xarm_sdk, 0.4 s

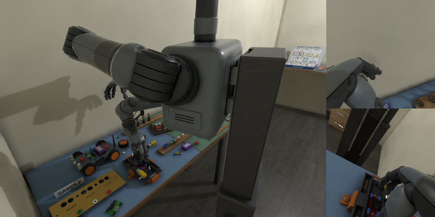R 329 17 87, -1 0 -100, -88 48 1, 76, tips 18 -4 123, 28 93 125, 6 83 122, -13 40 67. L 587 -142 267, 0 0 -100, -100 0 0, 96, tips 17 13 122, 29 -106 123, 6 -107 125, -18 -107 121. Base. Camera -131 533 632, 48 -77 -42, -86 -51 -4
right.set_servo_cartesian([329.4, 16.9, 87.5, 179.5, -0.1, -118.6])
right.set_gripper_position(669)
right.move_thumb(17.5, -3.9, 123.4)
right.move_index(27.8, 92.9, 125.0)
right.move_middle(5.6, 83.3, 122.5)
right.move_ring(-13.0, 39.7, 67.2)
left.set_servo_cartesian([587.0, -141.8, 266.5, 179.9, 0.1, -89.9])
left.set_gripper_position(850)
left.move_thumb(16.9, 12.6, 122.0)
left.move_index(29.1, -106.0, 123.5)
left.move_middle(5.6, -106.9, 124.6)
left.move_ring(-18.0, -107.0, 121.0)
base.move(0.0, 0.0, 0.0)

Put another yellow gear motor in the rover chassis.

right.set_servo_cartesian([343.5, -21.7, 85.1, 179.5, 0.0, -136.0])
right.set_gripper_position(683)
right.move_thumb(17.1, -0.9, 123.5)
right.move_index(27.8, 93.3, 124.8)
right.move_middle(5.6, 93.3, 124.2)
right.move_ring(-12.7, 40.1, 67.3)
left.set_servo_cartesian([587.2, -141.5, 266.4, 180.0, 0.0, -90.0])
